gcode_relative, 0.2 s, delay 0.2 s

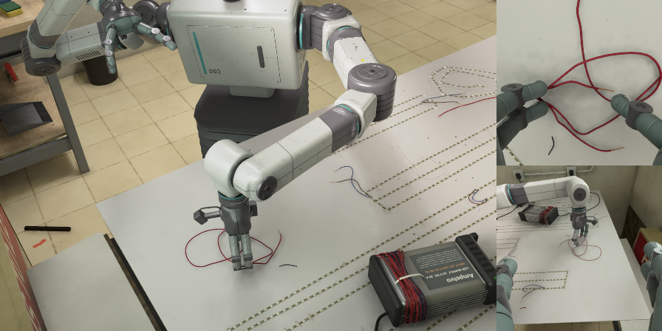R 437 -134 329, 66 65 -37, 71 -71 0, 126, tips 0 -75 146, 12 74 147, -12 74 147. L 719 146 32, 0 0 -100, -94 -35 -1, 62, tips 0 40 139, 12 -39 139, -12 -39 140. Camera 1434 402 875, -74 -23 -63, -24 97 -7

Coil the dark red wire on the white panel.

T2 G91 G1 X1.6 Y-8.4 Z-1.2 A0.1 B0.1 C-3.7 S62.4
